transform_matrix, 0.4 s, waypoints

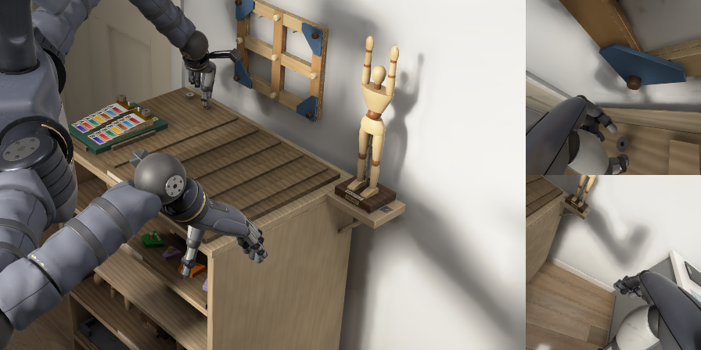R 341 -360 257, 0 0 -100, 94 34 0, 96, tips 15 -12 123, 21 106 124, 4 106 125, -13 107 122, -28 104 102. L 497 612 48, 0 0 -100, -35 -94 0, 20, tips 15 -23 124, 15 -71 125, 6 -44 74, -10 -41 66, -21 -39 59. Base. Camera 126 -1453 1109, 21 82 -53, 97 -23 4
right matrix: -0.342 0.940 0.003 0.341 0.940 0.342 -0.001 -0.360 -0.002 0.002 -1.000 0.257; gripper: 0.096; thumb: 0.015 -0.012 0.123; index: 0.021 0.106 0.124; middle: 0.004 0.106 0.125; ring: -0.013 0.107 0.122; little: -0.028 0.104 0.102
left matrix: 0.936 -0.352 0.000 0.497 -0.352 -0.936 0.000 0.612 0.000 0.000 -1.000 0.048; gripper: 0.020; thumb: 0.015 -0.023 0.124; index: 0.015 -0.071 0.125; middle: 0.006 -0.044 0.074; ring: -0.010 -0.041 0.066; little: -0.021 -0.039 0.059
base: 0.000 0.000 0.000

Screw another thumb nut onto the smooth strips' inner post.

right matrix: -0.341 0.940 0.000 0.342 0.940 0.341 -0.005 -0.359 -0.005 -0.002 -1.000 0.256
left matrix: 0.936 -0.353 0.000 0.497 -0.353 -0.936 0.001 0.614 0.000 -0.001 -1.000 0.032; thumb: 0.015 -0.022 0.124; middle: 0.006 -0.044 0.073; ring: -0.010 -0.041 0.065
base: 0.001 0.000 0.000
